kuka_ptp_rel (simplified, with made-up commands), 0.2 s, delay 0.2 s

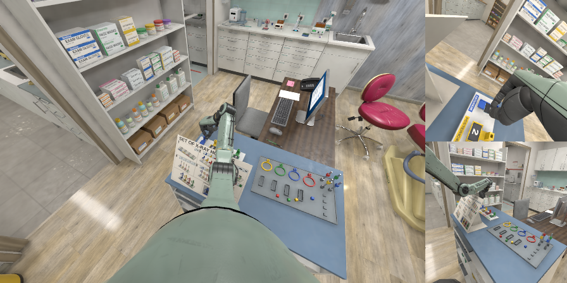R joints 5 42 62 32 -87 -58, 760 58 147, -4 1 -100, 55 84 -2, 0, tips 18 44 148, 22 64 150, 8 54 76, -13 52 68. Torso joints 746. Base. Camera 107 3 871, 64 2 -77, 3 -100 0

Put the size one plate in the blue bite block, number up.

PTP_REL {A1 -0.92, A2 2.45, A3 -9.42, A4 0.83, A5 6.02, A6 -3.52}
GRIP(0.4)
